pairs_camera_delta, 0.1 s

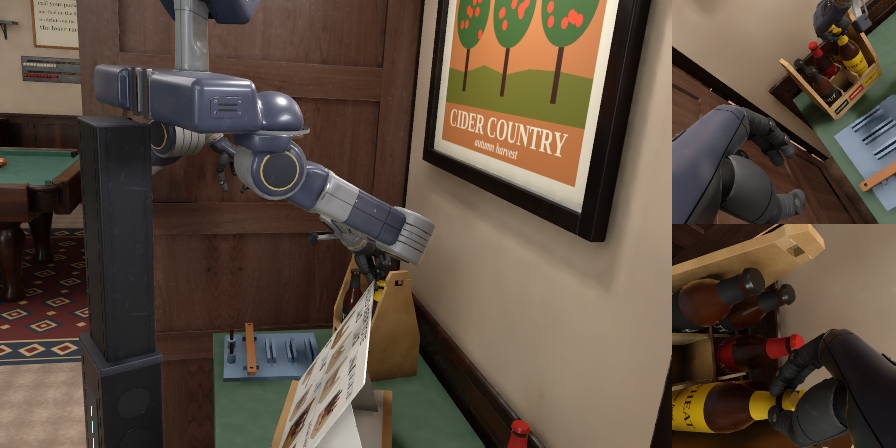R 105 155 1502, 32 94 9, 42 -23 88, 12, tips 13 33 124, 23 54 123, 6 65 127, -10 43 56, -22 42 51. L -279 -100 1594, -6 96 26, -99 -3 -12, 31, tips 15 -24 125, 24 -70 125, 7 -70 125, -10 -40 66, -22 -39 59. Base. Camera 788, 6 -96 -27

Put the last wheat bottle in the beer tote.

R: position x=+0 y=+12 z=+3 rotation rx=+0.4 ry=+0.1 rz=-0.3 grip=-11 thumb thumb_x=+2 thumb_y=+15 thumb_z=-4 index index_x=+0 index_y=-1 index_z=+0 middle middle_x=-1 middle_y=-17 middle_z=-8 ring ring_x=+0 ring_y=+0 ring_z=+0 little little_x=+0 little_y=+0 little_z=+0 | L: position x=+0 y=+0 z=-1 grip=-1 thumb thumb_x=+0 thumb_y=+0 thumb_z=+0 middle middle_x=+0 middle_y=+1 middle_z=+0 ring ring_x=+0 ring_y=+0 ring_z=+0 little little_x=+0 little_y=+0 little_z=+0 | base forward=+0 left=+0 turn_left=+0.0
